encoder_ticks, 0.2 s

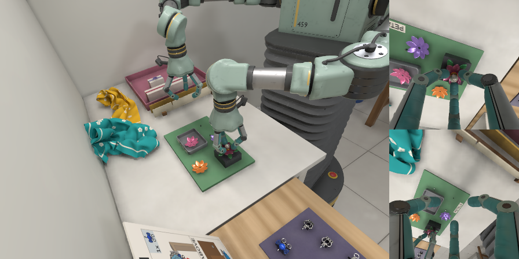R joints 101 42 -104 97 -113 98 37, 520 -234 149, 0 0 -100, -98 22 0, 57, tips 0 -36 138, 32 18 138, -31 19 138. L joints 81 7 -88 70 -133 107 154, 560 -1 70, 0 0 -100, -58 82 0, 22, tips 0 18 146, 17 -9 147, -17 -9 147. Torso joints 355. Base. Camera 902 329 562, -43 -62 -65, -74 66 -14
3192,2525,860,3156,761,3162,2465,57,0,-36,138,32,18,138,-31,19,138,2970,2132,1050,2849,535,3262,3806,22,0,18,146,17,-9,147,-17,-9,147,355,0,0,2048

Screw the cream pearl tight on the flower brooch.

3192,2525,860,3156,761,3162,2465,57,0,-36,138,32,18,138,-31,18,138,2971,2131,1051,2848,535,3263,3811,22,0,18,146,17,-9,146,-17,-9,147,355,0,0,2048
